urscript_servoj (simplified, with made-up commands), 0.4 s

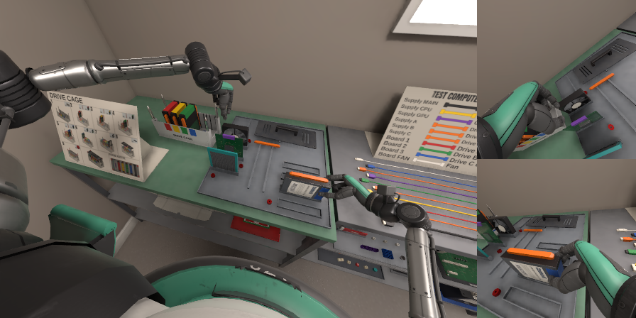R joints -7 13 10 108 61 -65 5, 434 -176 67, -1 74 -67, 100 1 0, 21, tips 15 29 124, 24 65 126, 6 65 126, -10 40 63, -21 39 57. L joints 98 56 -99 106 62 -64 58, 543 204 235, 0 0 -100, -100 0 0, 9, tips 15 -30 124, 15 -63 125, 6 -44 75, -10 -40 66, -21 -39 59. Torso joints 363. Base. Head 17 49. Camera 87 22 566, 61 19 -77, 28 -96 -1
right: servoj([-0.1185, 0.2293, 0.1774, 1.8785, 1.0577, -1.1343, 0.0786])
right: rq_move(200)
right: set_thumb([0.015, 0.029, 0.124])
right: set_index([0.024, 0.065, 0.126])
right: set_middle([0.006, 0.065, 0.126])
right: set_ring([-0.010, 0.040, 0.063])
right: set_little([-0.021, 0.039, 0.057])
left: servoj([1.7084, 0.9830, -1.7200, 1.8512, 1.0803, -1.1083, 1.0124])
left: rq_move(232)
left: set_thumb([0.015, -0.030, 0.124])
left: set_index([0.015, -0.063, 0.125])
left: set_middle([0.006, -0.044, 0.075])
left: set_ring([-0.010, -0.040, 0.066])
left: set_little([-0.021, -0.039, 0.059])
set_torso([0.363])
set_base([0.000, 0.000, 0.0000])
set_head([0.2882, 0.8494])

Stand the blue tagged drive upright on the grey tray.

right: servoj([-0.1194, 0.2313, 0.1747, 1.9101, 1.0455, -1.1464, 0.1098])
right: rq_move(240)
right: set_thumb([0.018, 0.055, 0.115])
right: set_index([0.022, 0.051, 0.121])
right: set_middle([0.005, 0.051, 0.120])
right: set_ring([-0.009, 0.040, 0.058])
right: set_little([-0.021, 0.039, 0.054])
left: servoj([1.7089, 0.9845, -1.7198, 1.8534, 1.0791, -1.1089, 1.0138])
left: rq_move(231)
left: set_middle([0.006, -0.043, 0.075])
set_base([0.000, 0.000, -0.0001])
set_head([0.2874, 0.8468])
